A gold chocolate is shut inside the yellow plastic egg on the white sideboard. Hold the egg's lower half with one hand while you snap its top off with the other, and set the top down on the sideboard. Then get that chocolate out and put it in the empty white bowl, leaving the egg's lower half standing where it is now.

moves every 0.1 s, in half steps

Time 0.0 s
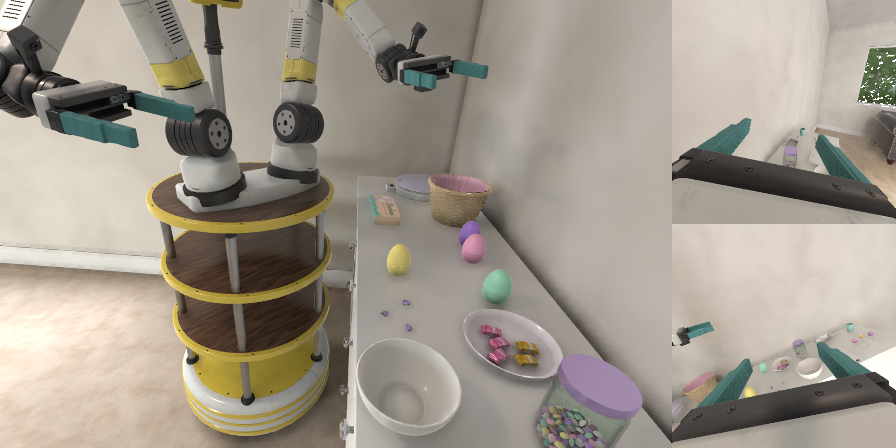C525 R439522371596514477476511404110e395450444 L560504431536507407408518466110e477447535

R499498503500500500464 L499498503500500500468
R506502504 L499504503
R519508506499498503500 L499514503503502501500
R541520508499496509500 L500530504505502502500
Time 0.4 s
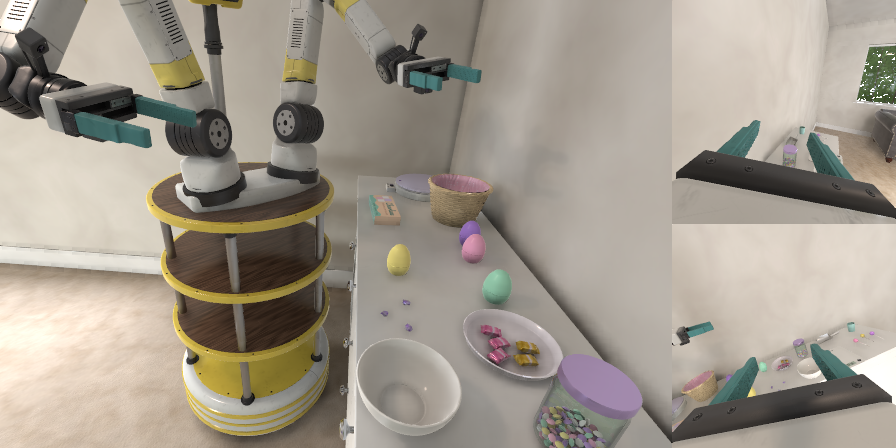C525 R442524371596515478476511403078e395450444 L560506431535509407407518467078e478447535

R566534511501496513500 L500546506506504504500
R588544518499496515500 L498566507508506505500
R601554524498494518500 L495584508511508506500
R606560530500492522500 L493594509514508508500
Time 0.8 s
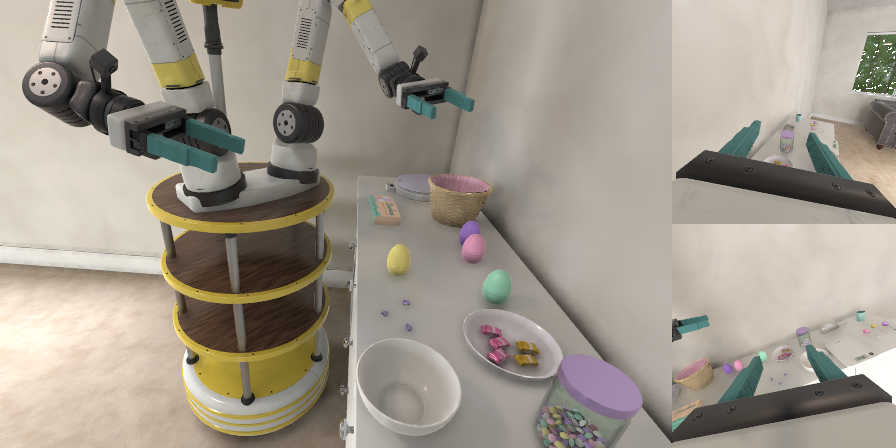C525 R463534375595527483480508402074e398450444 L559522432530517406405516473078e485447530

R603562535500492522500 L491600510516508509500
R600562539500494522500 L487600511516510509500
R597562542499494520500 L485600512514510510500
R594564550499494520500 L483602513514508510500
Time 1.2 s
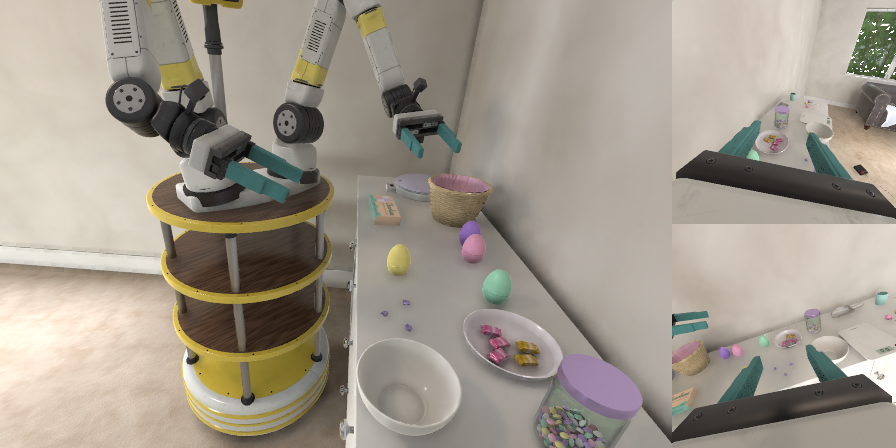C525 R483547381591539487484505401074e402450441 L557541434523528407403513480078e498450522

R591566553500492522500 L481602512515508507500
R587568559498492522500 L477600513515510507500
R584568564497494520500 L475600514516510509500
R581570572499494520500 L474602516516510509500
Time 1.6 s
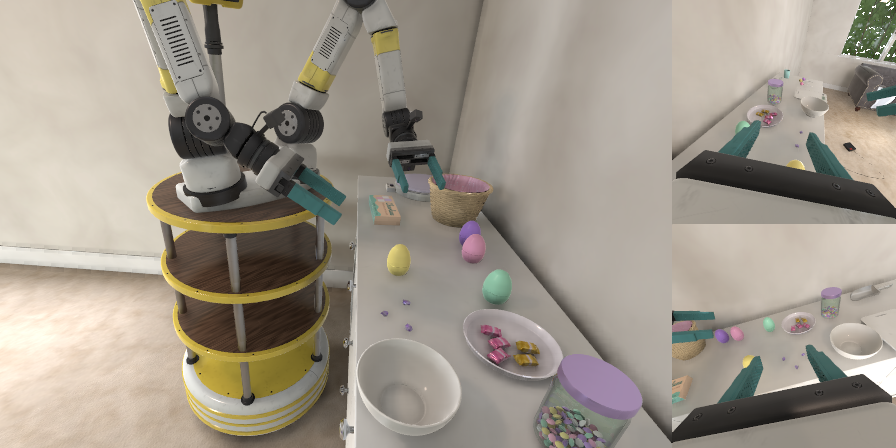C525 R505564396583555492489502401074e409452433 L552567437513541410401508489078e513456513

R577572578500494522500 L472602517514508510500
R573574584500492522500 L468600517514508510500
R568574589499492520500 L466598517515510507500
R560570589500494517500 L468586517513508506500
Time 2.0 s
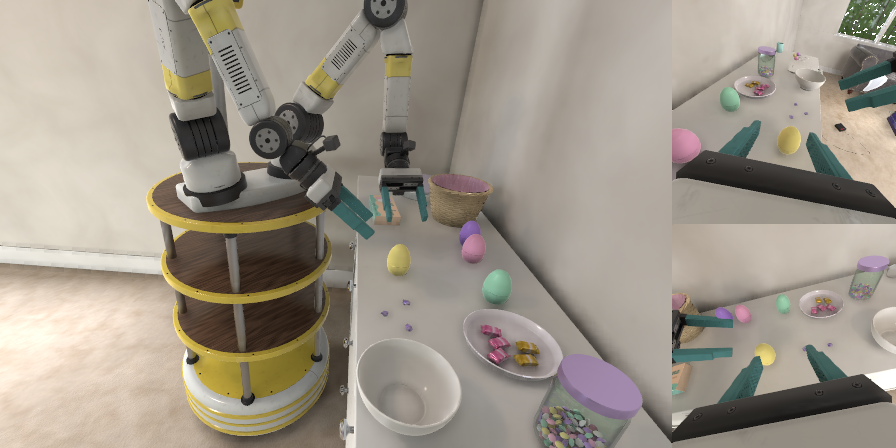C525 R521580414574567497495500400074e425457424 L546589440505551414400503496078e528466504

R549564584500494517500 L472570515511506506500
R534548566499496513500 L478550510508504505500
R522530545498498507500 L485532506505504502500
R509514524500500504500e534506517 L491516504504502500500
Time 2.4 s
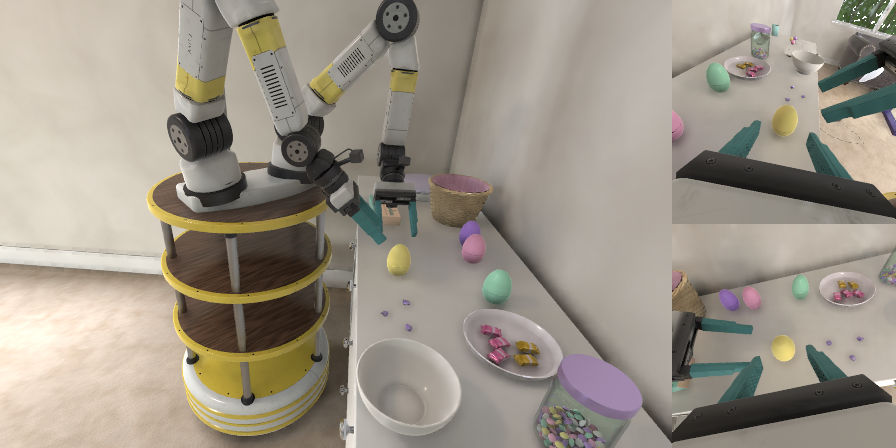C525 R528590427568573498498500400074e443460427 L542599442500555417400500500078e535473499

R501504508501500502500e516502509
hold
R497498499
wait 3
R496498501 L496498501
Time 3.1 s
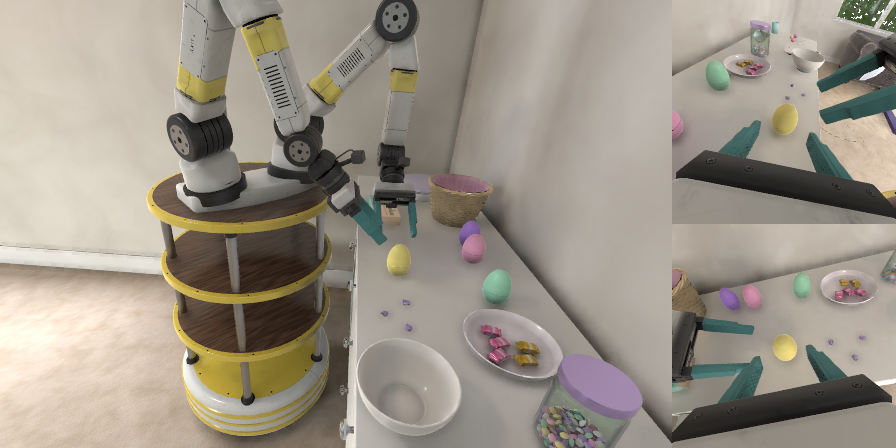C525 R529590427568573499498500400074e445460429 L542599442501556417400500499078e535473499

hold
hold
L497498499
R500502500 L498502494496500500500
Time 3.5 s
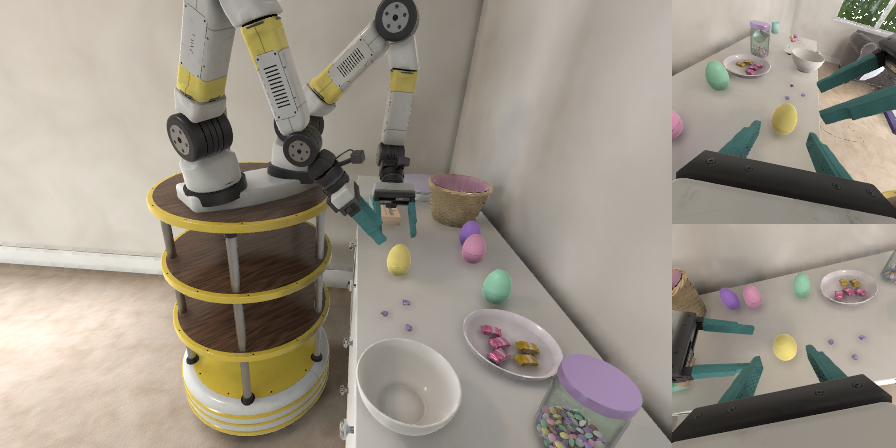C525 R528590427568573499498500400074e445460429 L541599442501556417400500499078e535473499

R504508500 L498508490492500501500
R513516501e534512504 L498520479485498501500
R520524501e547516512 L497530469480498499500
R524532501e557524510 L498536462476500499500
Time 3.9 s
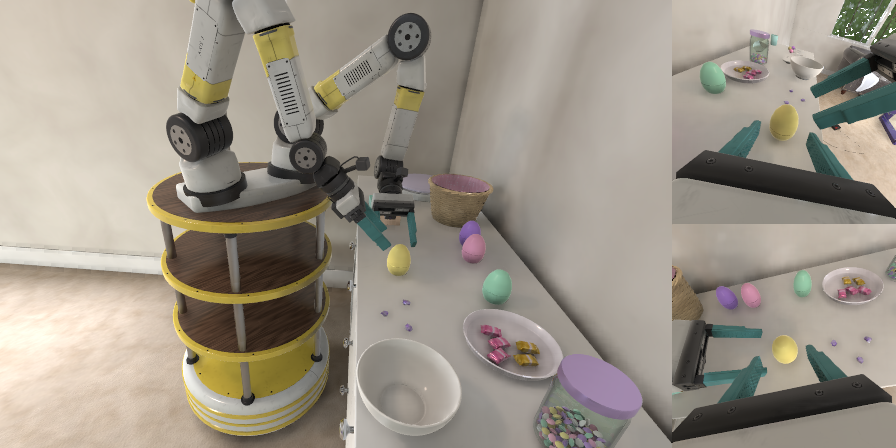C525 R532595427568573499498500400074e451462430 L541604437501545411400500499078e543483495

R528536500e561530509 L500534460476500499500
R528536500e559530509 L498530460478498500500
R526532501e554528513 L498524462485498499500
R522528500e546526514 L497516469489500500500
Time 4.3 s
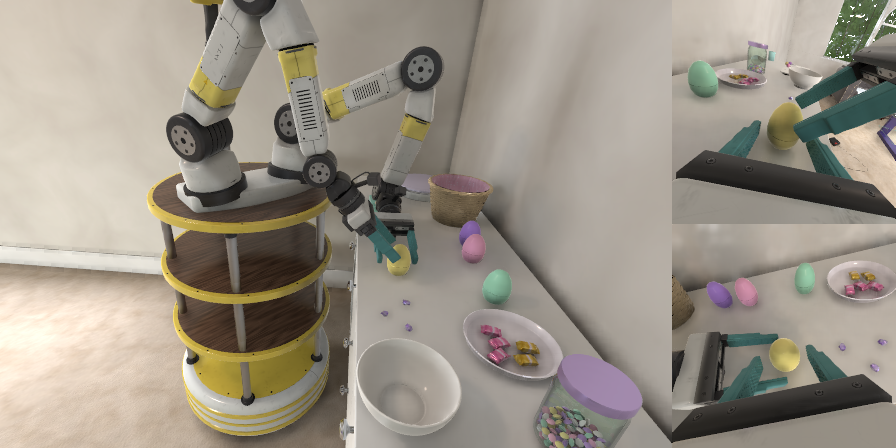C525 R539603427568573499498500400074e463468432 L541611428502532405400500498078e553501490

R520522501e538524509 L497508480
R518520502e533522507 L497502493497500499500
R515518501e529520508
R511512500e524516508 L498498501
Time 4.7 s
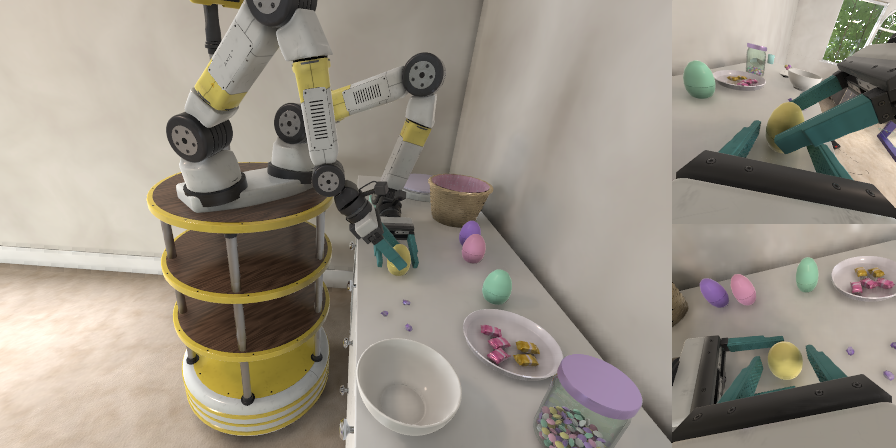C525 R543607427568573499498500400074e471473435 L541612426502530405400500498078e555504489

R506508500e518512508
R503504501
hold
hold
hold
